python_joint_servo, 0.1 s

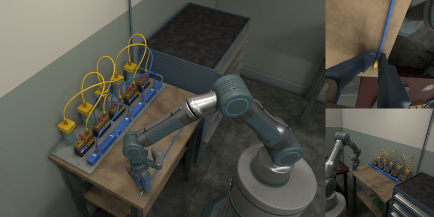R joints -35 36 91 9 62 -58, 469 345 15, -21 2 -98, -98 4 21, 12. Torso joints 27. Base. Camera 175 866 1051, 30 -65 -70, -90 -44 3
arm.servo_j([-0.605, 0.637, 1.586, 0.155, 1.087, -1.004])
arm.gripper.move(0.012)
torso.move(0.027)
base.move(0.000, 0.000, 0.000)

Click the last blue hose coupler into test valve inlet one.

arm.servo_j([-0.604, 0.640, 1.591, 0.156, 1.078, -1.007])
arm.gripper.move(0.000)
